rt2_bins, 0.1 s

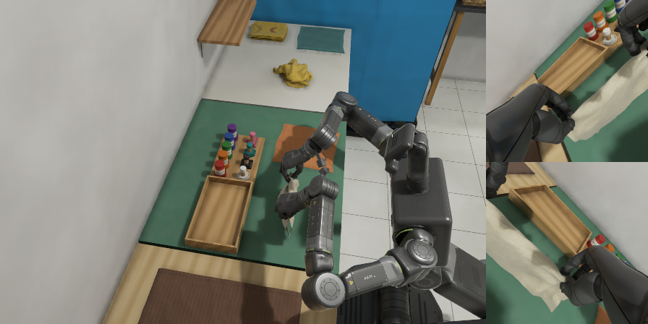R 491 -111 114, 0 0 -100, 98 21 0, 0, tips 15 44 122, 25 53 124, 1 53 125, -11 43 56, -22 41 51. L 477 89 143, -1 0 -100, -99 17 1, 0, tips 17 -43 122, 23 -56 125, 6 -53 124, -10 -43 56, -22 -42 51. Base. Camera 431 1017 1327, 15 -69 -71, -98 -20 -1

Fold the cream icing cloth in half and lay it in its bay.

0 129 133 133 128 128 128 255 128 128 128 128 128 128 128 128 128 128 128 128 128 128 128 131 134 132 128 128 128 255 128 128 128 128 128 128 128 128 128 128 128 128 128 128 128 128 128 128
